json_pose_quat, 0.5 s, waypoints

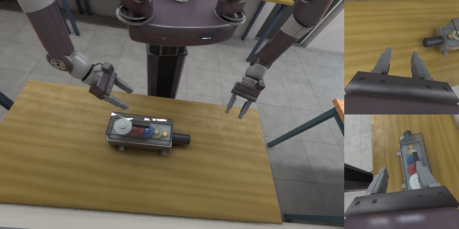R 311 -251 226, 21 68 -70, 96 -28 3, 66. L 399 176 174, 59 -41 -70, -57 -82 0, 47. Base. Camera 674 -219 737, -46 20 -86, 19 97 12
{"right": {"position": [0.311, -0.251, 0.226], "rotation": [0.223, -0.734, -0.559, -0.316], "gripper": 0.066}, "left": {"position": [0.399, 0.176, 0.174], "rotation": [0.118, 0.879, -0.277, 0.371], "gripper": 0.047}, "base": [0.000, 0.000, 0.000]}

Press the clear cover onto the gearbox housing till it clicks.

{"done": true}
